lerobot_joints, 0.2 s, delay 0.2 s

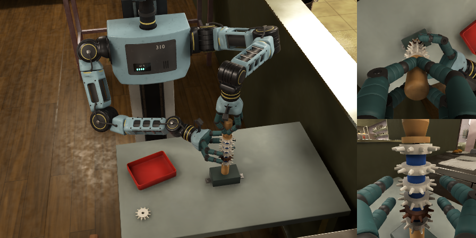R joints 28 1 -63 90 -37 -24 151, 505 212 151, 71 70 0, 70 -71 0, 65, tips 19 -41 131, 19 41 131, -19 41 131, -19 -41 131. L joints 115 43 -101 88 -72 97 -71, 508 214 262, 0 0 -100, -42 -91 0, 0, tips 19 6 130, 19 -6 130, -19 -6 131, -19 6 131. Torso joints 624. Base. Camera 1501 -86 1200, -75 10 -66, 16 99 -3
{"right_j1.pos": 27.9, "right_j2.pos": 0.9, "right_j3.pos": -63.1, "right_j4.pos": 90.0, "right_j5.pos": -37.2, "right_j6.pos": -23.6, "right_j7.pos": 150.8, "right_grip.pos": 59, "right_thumb_x.pos": 18.6, "right_thumb_y.pos": -40.9, "right_thumb_z.pos": 131.0, "right_index_x.pos": 18.6, "right_index_y.pos": 40.7, "right_index_z.pos": 130.9, "right_middle_x.pos": -18.6, "right_middle_y.pos": 40.7, "right_middle_z.pos": 130.9, "right_ring_x.pos": -18.6, "right_ring_y.pos": -41.0, "right_ring_z.pos": 131.1, "left_j1.pos": 114.8, "left_j2.pos": 43.1, "left_j3.pos": -101.1, "left_j4.pos": 87.9, "left_j5.pos": -72.3, "left_j6.pos": 96.8, "left_j7.pos": -70.7, "left_grip.pos": 0, "left_thumb_x.pos": 19.1, "left_thumb_y.pos": 5.9, "left_thumb_z.pos": 129.8, "left_index_x.pos": 18.6, "left_index_y.pos": -5.6, "left_index_z.pos": 129.8, "left_middle_x.pos": -18.6, "left_middle_y.pos": -6.3, "left_middle_z.pos": 130.7, "left_ring_x.pos": -18.6, "left_ring_y.pos": 5.7, "left_ring_z.pos": 130.8, "t1.pos": 624.5, "forward.pos": 0.0, "left.pos": 0.0, "turn_left.pos": 0.0}

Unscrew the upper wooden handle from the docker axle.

{"right_j1.pos": 27.9, "right_j2.pos": 0.9, "right_j3.pos": -63.1, "right_j4.pos": 90.0, "right_j5.pos": -37.3, "right_j6.pos": -23.5, "right_j7.pos": 150.8, "right_grip.pos": 59, "right_thumb_x.pos": 18.6, "right_thumb_y.pos": -41.0, "right_thumb_z.pos": 131.0, "right_index_x.pos": 18.6, "right_index_y.pos": 41.4, "right_index_z.pos": 131.1, "right_middle_x.pos": -18.6, "right_middle_y.pos": 41.4, "right_middle_z.pos": 131.1, "right_ring_x.pos": -18.6, "right_ring_y.pos": -41.3, "right_ring_z.pos": 131.1, "left_j1.pos": 118.5, "left_j2.pos": 42.2, "left_j3.pos": -106.1, "left_j4.pos": 87.7, "left_j5.pos": -69.6, "left_j6.pos": 94.7, "left_j7.pos": -5.9, "left_grip.pos": 0, "left_thumb_x.pos": 18.6, "left_thumb_y.pos": -6.7, "left_thumb_z.pos": 123.4, "left_index_x.pos": 18.6, "left_index_y.pos": 13.0, "left_index_z.pos": 119.1, "left_middle_x.pos": -18.6, "left_middle_y.pos": 14.9, "left_middle_z.pos": 118.5, "left_ring_x.pos": -18.6, "left_ring_y.pos": -15.9, "left_ring_z.pos": 118.2, "t1.pos": 624.6, "forward.pos": 0.0, "left.pos": -0.1, "turn_left.pos": 0.0}
